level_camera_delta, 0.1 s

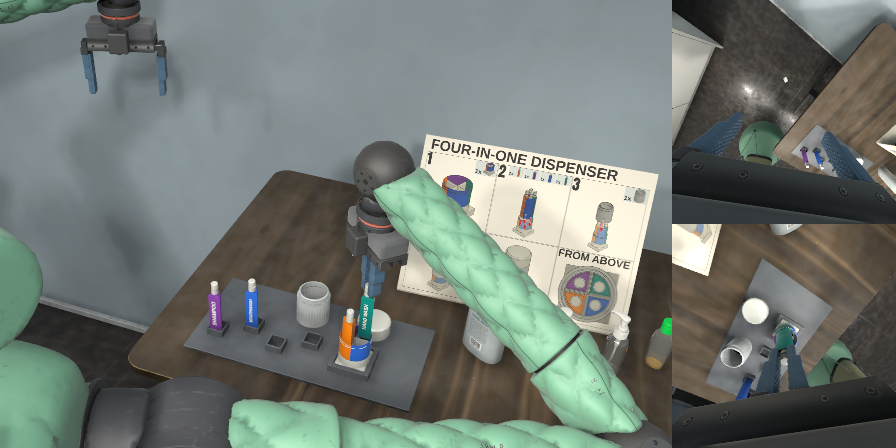R 96 741 907, 0 100 0, 44 0 -90, 11. L -340 567 1221, 0 100 0, 100 0 6, 110. Camera 1661, 3 57 82, 100 -5 0

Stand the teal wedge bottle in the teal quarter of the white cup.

R500529499500500500489 L499500499
